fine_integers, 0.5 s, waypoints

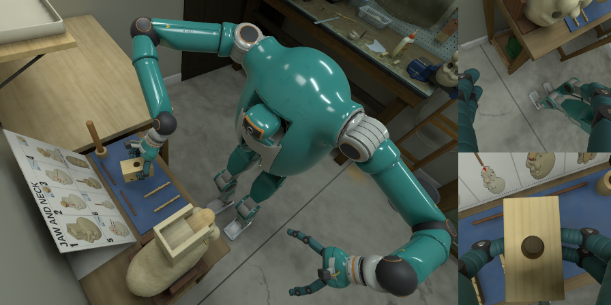R 493 -204 833, 45 -13 -88, -28 -96 0, 50, tips 0 -36 135, 12 32 131, -12 32 131. L 317 361 966, 26 -53 -80, -54 -77 33, 126, tips 0 75 145, 12 -74 147, -12 -74 147. Base. Camera 639 260 1620, -49 -34 -80, -75 63 20
49300,-20364,83303,29548,-4140,7316,5031,0,-3560,13533,1151,3184,13118,-1151,3179,13141,31738,36089,96648,25174,-6637,5657,12610,0,7514,14544,1152,-7409,14653,-1152,-7409,14653,0,0,0

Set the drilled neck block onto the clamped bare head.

48139,-8099,99134,30404,-2383,7475,3600,0,-1432,12752,1151,1830,12720,-1151,1761,12694,31721,36120,96607,25172,-6632,5653,12610,0,7516,14544,1151,-7410,14652,-1152,-7410,14652,-15,-18,0
